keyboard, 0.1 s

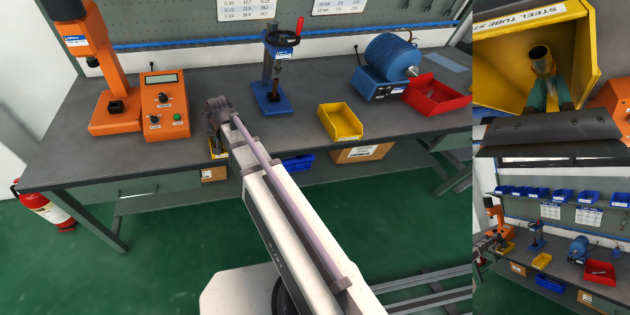R -66 579 598, -6 94 33, -98 0 -18, 21. Base. Camera 605, 0 76 65, 100 0 0

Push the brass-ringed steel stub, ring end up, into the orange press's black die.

> r6 x21
